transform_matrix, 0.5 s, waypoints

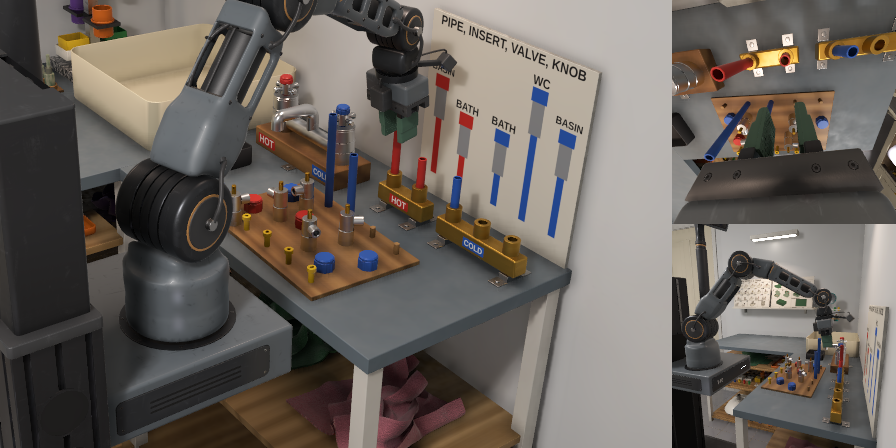R 578 145 953, 16 2 -99, 6 -100 -1, 28. Base. Camera -546 -1057 1667, 56 67 -48, 79 -62 5
matrix: 0.985 0.061 0.164 0.578 0.059 -0.998 0.016 0.145 0.164 -0.007 -0.986 0.953; gripper: 0.028
base: 0.000 0.000 0.000

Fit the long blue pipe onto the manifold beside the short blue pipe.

matrix: 0.972 0.233 0.020 0.530 0.232 -0.972 0.018 0.236 0.024 -0.012 -1.000 0.979
base: 0.000 0.000 -0.001
